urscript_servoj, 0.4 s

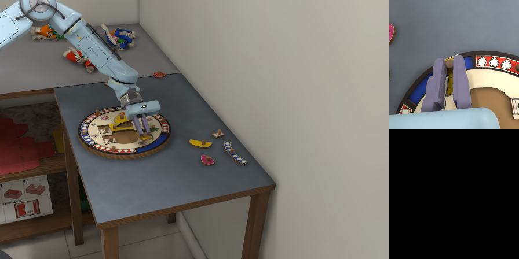R joints -27 61 -39 92 -53 49 -70, 637 -131 72, 7 -85 -52, -100 -7 -1, 11. Torso joints 496. Base. Camera 292 -1278 831, 35 77 -53, 92 -38 6
servoj([-0.4725, 1.0601, -0.6769, 1.6016, -0.9175, 0.8603, -1.2177])
rq_move(217)
set_torso([0.496])
set_base([0.000, 0.000, 0.0000])

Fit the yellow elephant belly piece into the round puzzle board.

servoj([-0.5771, 1.0479, -0.6378, 1.6323, -0.8269, 1.1480, -1.2236])
rq_move(255)
